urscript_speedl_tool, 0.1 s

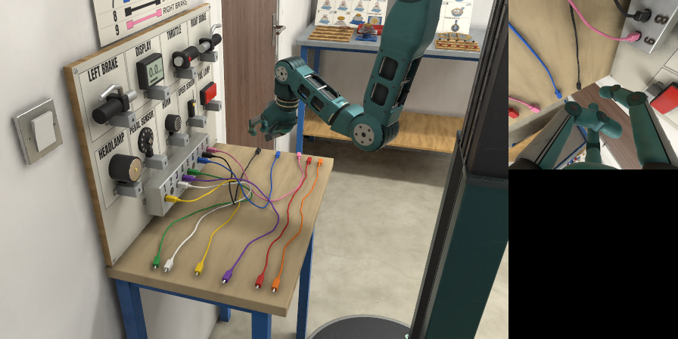R 18 569 1208, -46 72 53, -46 -70 55, 30, tips 0 30 106, 17 10 152, -18 10 152. Base. Camera 1511, 0 50 87, 100 0 0

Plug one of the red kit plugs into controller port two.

speedl(in_tool([-0.147, -0.061, -0.044, -0.06, -0.50, 0.57]), a=5)
rq_move(203)
set_thumb([0.000, 0.000, 0.000])
set_index([0.000, 0.000, 0.000])
set_middle([0.000, 0.000, 0.000])
set_base([0.000, 0.000, 0.00])
